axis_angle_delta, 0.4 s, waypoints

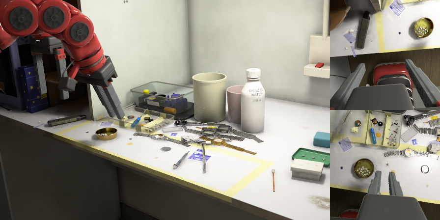R 651 -127 79, 42 4 -91, 8 -100 -1, 14. L 605 44 115, 0 0 -100, 0 -100 0, 80. Camera 48 -815 391, 71 63 -33, 65 -76 -5

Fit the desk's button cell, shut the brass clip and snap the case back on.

right position: 0.0 0.0 -1.1
left position: 0.0 0.0 -1.1
